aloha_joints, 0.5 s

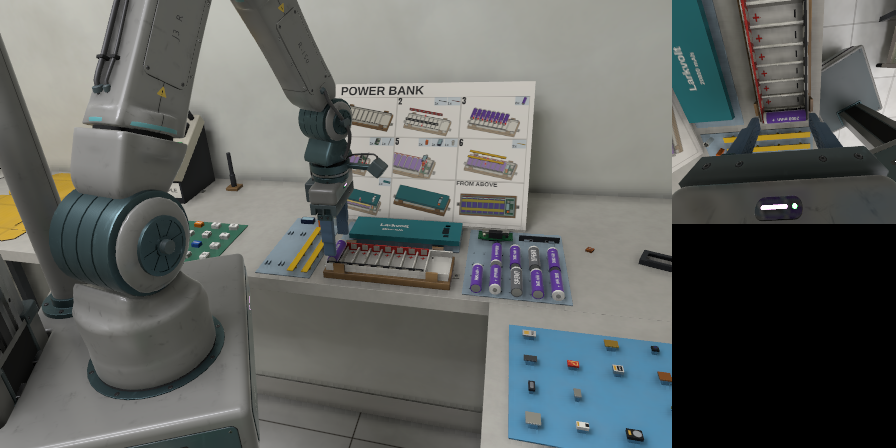R joints -53 27 -10 128 9 26 64, 338 275 56, 0 0 -100, -46 -89 0, 70. Torso joints 525. Base. Camera 221 -529 501, 13 88 -46, 98 -19 -8
[-0.924, 0.463, -0.166, 2.227, 0.165, 0.459, 1.108, 0.64, 0.525, 0.000, 0.000, 0.000]

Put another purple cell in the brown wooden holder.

[-0.706, 0.492, -0.171, 2.116, 0.155, 0.542, 0.903, 0.64, 0.525, 0.000, 0.000, 0.000]
